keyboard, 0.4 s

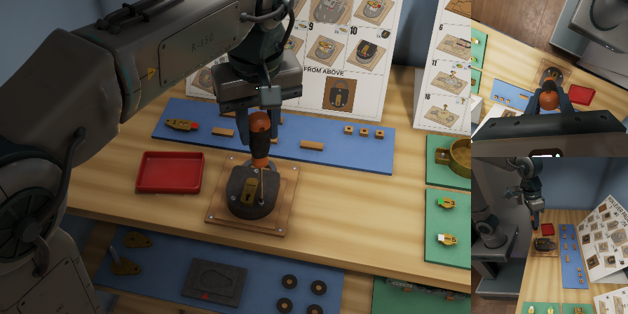R 4 519 502, 0 100 1, -97 1 -25, 31. Camera 1584, -4 75 66, 100 6 0

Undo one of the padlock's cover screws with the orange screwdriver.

> a2 s2 q41 x31
